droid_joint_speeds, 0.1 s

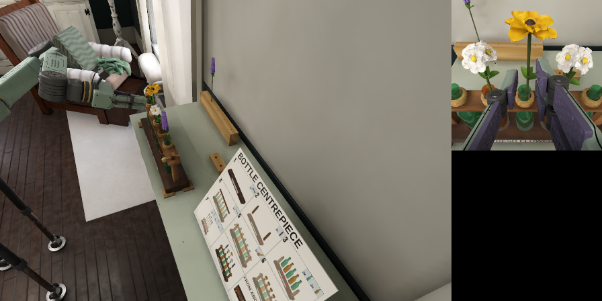R joints -54 98 68 139 -46 -92 98, 731 -86 272, 91 0 -40, 1 -100 0, 20. Torso joints 605. Base. Camera 664 -871 781, 34 63 -70, 91 -41 6

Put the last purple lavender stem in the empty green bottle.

[0.03, 0.19, -0.50, -0.17, -0.47, -0.13, 0.18, 0.65, 0.001, 0.000, 0.000, 0.00]
